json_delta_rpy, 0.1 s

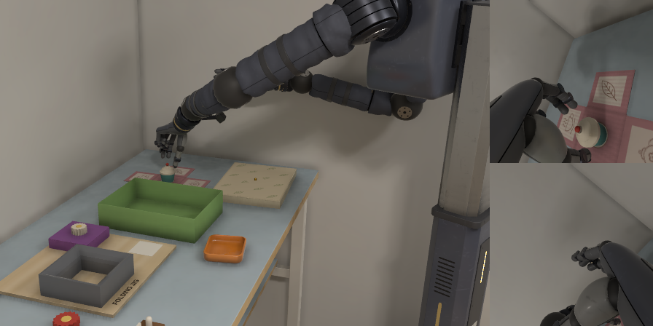R 603 45 323, 10 99 6, 99 -10 -3, 96, tips 15 -12 123, 21 106 124, 4 106 125, -13 107 122, -28 104 102. L 715 186 74, 15 16 -98, -94 31 -10, 58, tips 15 -10 125, 24 -83 126, 6 -83 126, -10 -40 66, -22 -39 59. Base. Camera -562 1278 659, 63 -70 -34, -74 -67 2

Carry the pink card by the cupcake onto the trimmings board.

{"left": {"position": {"x": -1.2, "y": -0.7, "z": 0.2}, "rotation": {"roll": 1.6, "pitch": -0.5, "yaw": -2.2}}}
